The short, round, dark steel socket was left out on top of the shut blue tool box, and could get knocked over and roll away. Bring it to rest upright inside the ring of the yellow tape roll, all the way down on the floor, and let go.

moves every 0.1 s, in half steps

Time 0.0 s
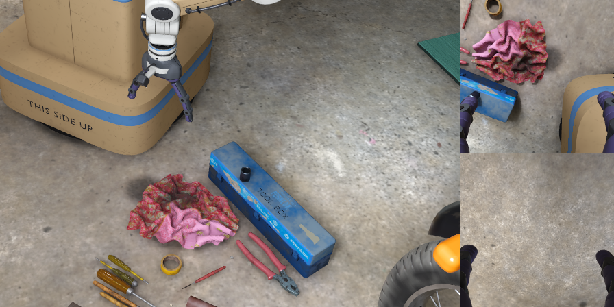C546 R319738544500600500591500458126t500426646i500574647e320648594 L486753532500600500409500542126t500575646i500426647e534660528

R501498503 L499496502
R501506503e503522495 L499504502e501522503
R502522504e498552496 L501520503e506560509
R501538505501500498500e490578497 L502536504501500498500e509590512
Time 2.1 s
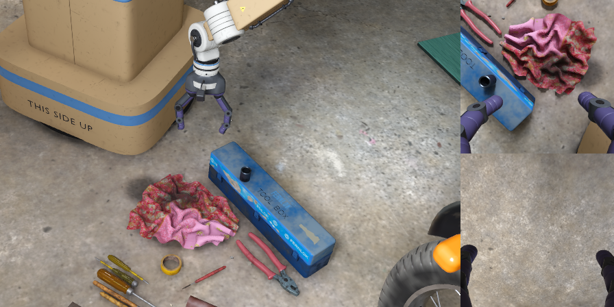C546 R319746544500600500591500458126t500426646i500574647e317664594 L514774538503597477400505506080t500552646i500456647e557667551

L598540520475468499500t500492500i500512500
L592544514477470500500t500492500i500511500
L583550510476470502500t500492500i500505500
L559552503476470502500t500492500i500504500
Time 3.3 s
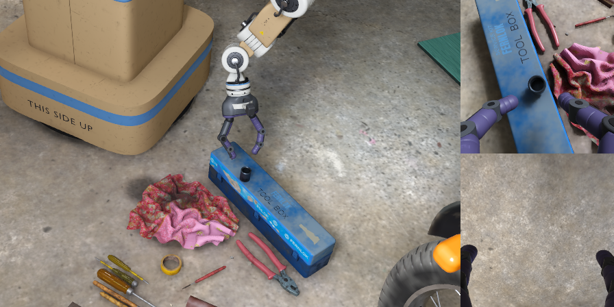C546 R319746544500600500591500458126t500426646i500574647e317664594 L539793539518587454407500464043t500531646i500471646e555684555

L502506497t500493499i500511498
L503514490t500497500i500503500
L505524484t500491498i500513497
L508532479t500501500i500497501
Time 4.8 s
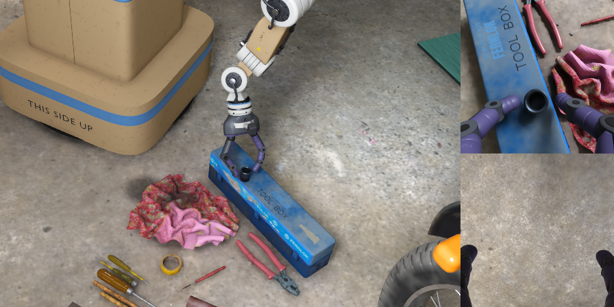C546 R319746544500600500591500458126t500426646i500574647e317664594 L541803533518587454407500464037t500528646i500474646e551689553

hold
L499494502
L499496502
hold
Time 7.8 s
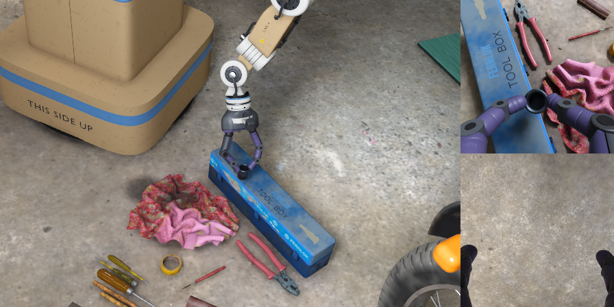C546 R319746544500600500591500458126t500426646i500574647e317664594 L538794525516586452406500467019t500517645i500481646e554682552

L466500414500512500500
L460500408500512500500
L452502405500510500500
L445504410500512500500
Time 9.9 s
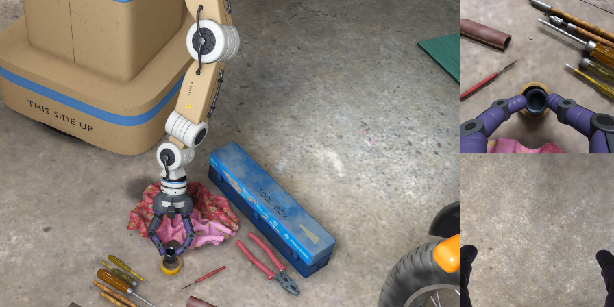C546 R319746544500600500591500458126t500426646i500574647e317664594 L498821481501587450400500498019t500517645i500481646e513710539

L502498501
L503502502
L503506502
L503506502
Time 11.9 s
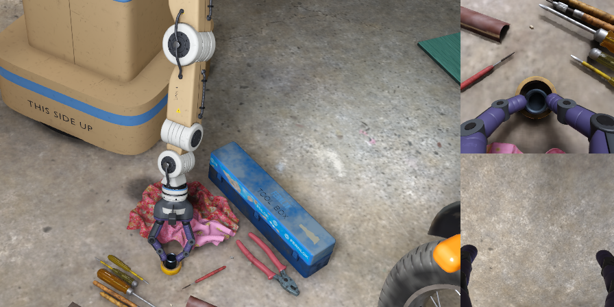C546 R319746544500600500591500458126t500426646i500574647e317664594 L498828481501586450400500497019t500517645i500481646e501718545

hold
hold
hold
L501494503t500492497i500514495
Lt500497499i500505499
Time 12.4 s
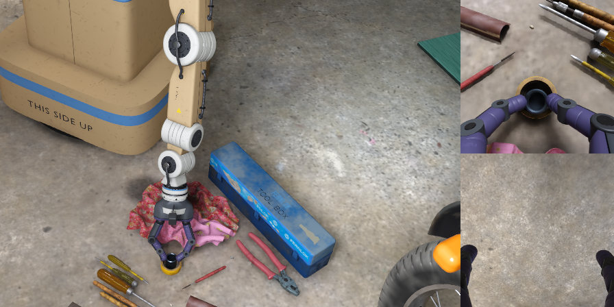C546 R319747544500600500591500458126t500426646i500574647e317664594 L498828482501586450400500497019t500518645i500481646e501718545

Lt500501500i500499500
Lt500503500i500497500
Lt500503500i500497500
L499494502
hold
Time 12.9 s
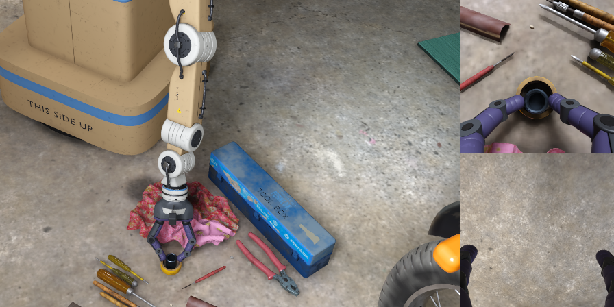C546 R319746544500600500591500458126t500426646i500574647e317664594 L498828481501586450400500497025t500520645i500478646e501717545

L500488500t500502500
L501480503t500508500i500493500
L500462504t500520501i500480501
L501446510t500519501i500482501
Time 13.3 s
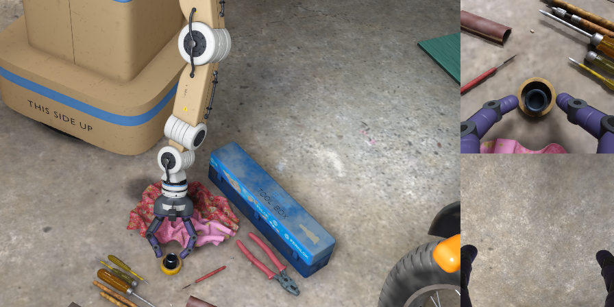C546 R319746544500600500591500458126t500426646i500574647e317664594 L498823482501586450400500497049t500533646i500467647e509713541

L501430517
L499424525
L499428525
L500440523t500501500
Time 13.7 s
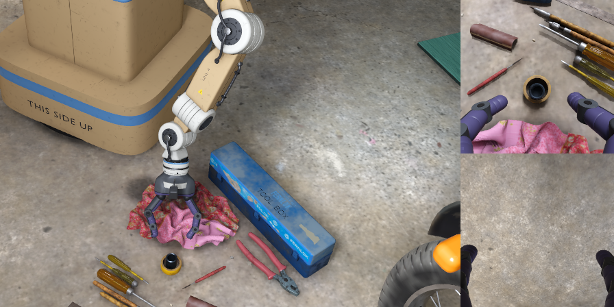C546 R319746544500600500591500458126t500426646i500574647e317664594 L498809487501586450400500497065t500541646i500459647e525701536

L500458516
L500472512
hold
hold
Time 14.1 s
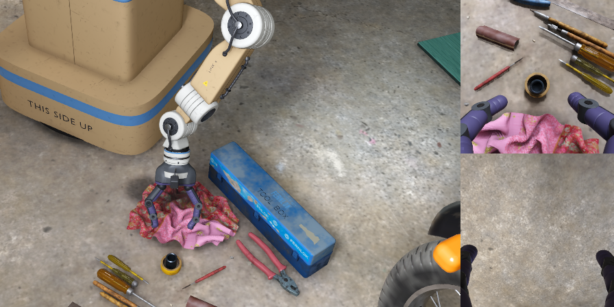C546 R319746544500600500591500458126t500426646i500574647e317664594 L498805489501586450400500497066t500542646i500459647e530697536

L500496500
hold
hold
hold
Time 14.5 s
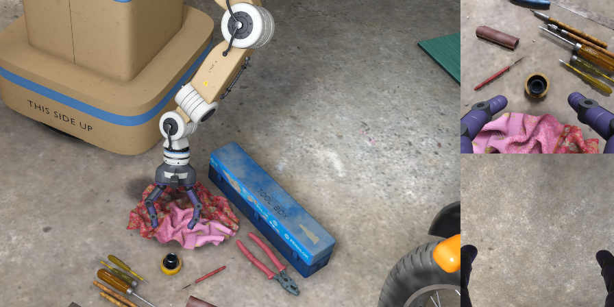C546 R319746544500600500591500458126t500426646i500574647e317664594 L498805489501586450400500497066t500542646i500459647e530696536

hold
hold
hold
hold
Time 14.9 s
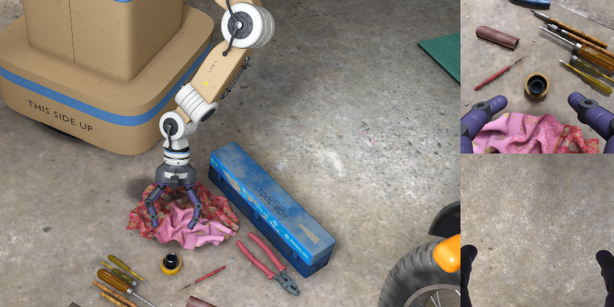C546 R319746544500600500591500458126t500426646i500574647e317664594 L498805489501586450400500497066t500542646i500459647e530696536

done
